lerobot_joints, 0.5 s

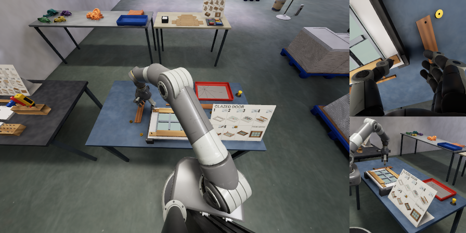R joints -41 55 9 68 -28 69 -40, 538 498 950, 0 -1 -100, 30 95 -1, 75, tips 0 -50 176, 30 48 178, 0 48 178, -30 48 178. Torso joints 824. Base. Head 11 57. Camera 9 171 1679, 53 10 -84, 19 -98 0
{"j1.pos": -41.4, "j2.pos": 54.8, "j3.pos": 8.7, "j4.pos": 67.6, "j5.pos": -27.6, "j6.pos": 68.9, "j7.pos": -40.3, "grip.pos": 49, "thumb_x.pos": 0.0, "thumb_y.pos": -50.0, "thumb_z.pos": 175.6, "index_x.pos": 30.3, "index_y.pos": 47.7, "index_z.pos": 178.3, "middle_x.pos": 0.0, "middle_y.pos": 47.9, "middle_z.pos": 178.1, "ring_x.pos": -30.3, "ring_y.pos": 47.8, "ring_z.pos": 178.0, "t1.pos": 823.6, "forward.pos": 0.0, "left.pos": 0.0, "turn_left.pos": 0.0, "pan.pos": 11.1, "tilt.pos": 57.0}

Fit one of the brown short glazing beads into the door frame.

{"j1.pos": -47.3, "j2.pos": 70.6, "j3.pos": 12.6, "j4.pos": 42.8, "j5.pos": -35.4, "j6.pos": 79.9, "j7.pos": -65.8, "grip.pos": 49, "thumb_x.pos": 0.0, "thumb_y.pos": -50.4, "thumb_z.pos": 175.6, "index_x.pos": 30.3, "index_y.pos": 48.1, "index_z.pos": 178.4, "middle_x.pos": 0.0, "middle_y.pos": 48.2, "middle_z.pos": 178.1, "ring_x.pos": -30.3, "ring_y.pos": 48.2, "ring_z.pos": 178.0, "t1.pos": 823.6, "forward.pos": 0.0, "left.pos": 0.0, "turn_left.pos": 0.0, "pan.pos": 11.1, "tilt.pos": 57.1}
